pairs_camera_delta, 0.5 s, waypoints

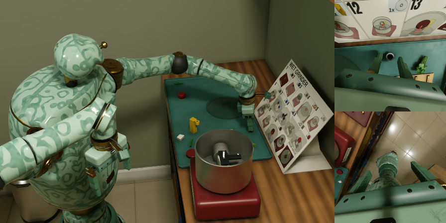R -150 182 1097, 7 82 56, -60 49 -64, 110. L 364 58 1738, 22 82 52, -21 56 -80, 42. Base. Camera 1091, -6 -82 -57

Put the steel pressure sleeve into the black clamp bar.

R: position x=+0 y=+0 z=+0 | L: position x=+0 y=+12 z=+8 rotation rx=+0.0 ry=+0.1 rz=-0.1 | base forward=+0 left=+0 turn_left=+0.0
